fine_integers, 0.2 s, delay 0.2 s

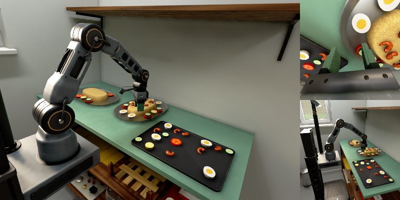R 500 -59 94, 2 -2 -100, 62 78 0, 52. Base. Camera -196 -584 495, 78 51 -38, 57 -82 8
50033,-5889,9437,10296,29453,-186,5199,0,0,0

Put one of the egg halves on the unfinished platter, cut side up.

51168,-17813,9526,14199,26914,-845,5199,0,0,0
